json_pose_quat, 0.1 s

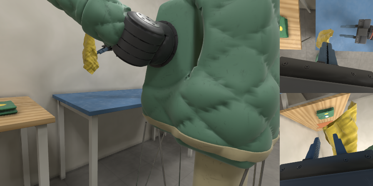R 767 -25 1159, 1 86 -51, -100 1 0, 36. L 723 76 1353, 26 -5 -97, -18 -98 0, 2. Base. Camera -280 581 1040, 70 -70 -14, -70 -71 4
{"right": {"position": [0.767, -0.025, 1.159], "rotation": [0.353, -0.611, 0.616, 0.351], "gripper": 0.036}, "left": {"position": [0.723, 0.076, 1.353], "rotation": [0.011, 0.987, -0.089, 0.131], "gripper": 0.002}, "base": [0.000, 0.000, 0.000]}

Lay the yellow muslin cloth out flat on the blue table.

{"right": {"position": [0.768, -0.023, 1.158], "rotation": [0.357, -0.608, 0.614, 0.355]}}
